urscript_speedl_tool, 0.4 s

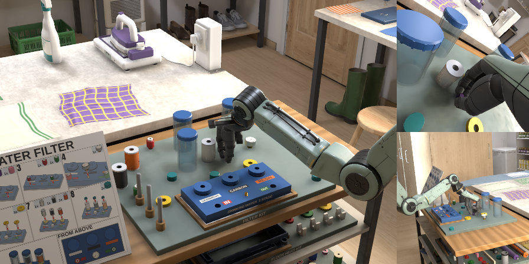R 89 888 1430, 0 100 0, -21 0 98, 6, tips 20 43 148, 30 68 149, 8 69 150, -13 48 74. Base. Camera 927, 0 49 87, 100 0 0

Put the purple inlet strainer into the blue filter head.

speedl(in_tool([0.000, -0.012, -0.047, 0.00, 0.00, 0.00]), a=5)
rq_move(255)
set_thumb([0.000, 0.003, -0.001])
set_index([0.001, -0.003, -0.001])
set_middle([-0.002, -0.003, -0.001])
set_ring([0.000, 0.004, -0.012])
set_base([0.000, 0.000, 0.000])
